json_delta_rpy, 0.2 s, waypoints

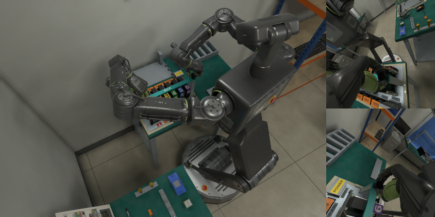R 339 2 167, 0 0 -100, -32 -95 -1, 19, tips 14 30 124, 24 63 125, 6 64 125, -10 40 62, -21 40 55. L 402 319 166, 0 -2 -100, 93 36 -1, 19, tips 16 -29 124, 24 -63 125, 5 -63 125, -10 -40 62, -21 -40 55. Base. Camera -205 627 1136, 42 -32 -85, -63 -78 -2

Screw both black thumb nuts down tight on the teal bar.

{"right": {"position": {"x": -1.9, "y": -0.6, "z": 0.0}, "rotation": {"roll": -0.2, "pitch": 0.6, "yaw": -25.6}, "grip": 0.04, "thumb": {"thumb_x": 3.5, "thumb_y": 25.1, "thumb_z": -9.7}, "index": {"index_x": -2.6, "index_y": -12.8, "index_z": -4.4}, "middle": {"middle_x": -0.4, "middle_y": -11.3, "middle_z": -4.1}, "ring": {"ring_x": 0.0, "ring_y": 0.0, "ring_z": -2.6}, "little": {"little_x": 0.2, "little_y": 0.0, "little_z": -1.1}}, "left": {"position": {"x": -0.8, "y": 1.2, "z": -0.4}, "rotation": {"roll": 0.5, "pitch": -0.4, "yaw": -25.5}, "grip": 0.05, "thumb": {"thumb_x": 2.3, "thumb_y": -23.8, "thumb_z": -8.8}, "index": {"index_x": -2.3, "index_y": 14.4, "index_z": -4.7}, "middle": {"middle_x": 0.3, "middle_y": 11.9, "middle_z": -4.8}, "ring": {"ring_x": 0.0, "ring_y": 0.0, "ring_z": -2.6}, "little": {"little_x": 0.2, "little_y": 0.0, "little_z": -1.1}}}
